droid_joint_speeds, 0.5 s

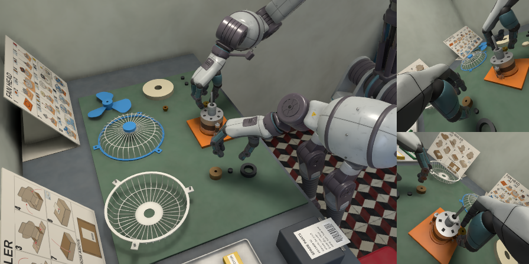R joints 23 37 -27 126 21 -82 32, 553 -169 108, -1 -1 -100, 99 17 -1, 12, tips 21 35 153, 24 81 155, 9 54 89. L joints 77 54 -98 121 18 -42 64, 582 84 103, 17 -12 -98, -82 53 -21, 44, tips 21 -26 153, 34 -90 154, 9 -90 154. Torso joints 549. Base. Camera 943 701 844, -28 -68 -68, -92 40 -2

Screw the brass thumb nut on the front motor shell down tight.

[-0.01, -0.07, 0.01, 0.02, -0.16, -0.11, 0.14, 1.00, 0.002, 0.025, -0.005, 0.003, -0.026, -0.006, 0.000, -0.001, -0.002, 0.00, 0.00, 0.00, 0.00, 0.00, 0.00, 0.00, 0.63, 0.000, 0.000, 0.000, 0.000, 0.000, 0.000, 0.000, 0.000, 0.000, 0.000, 0.000, 0.000, 0.000]
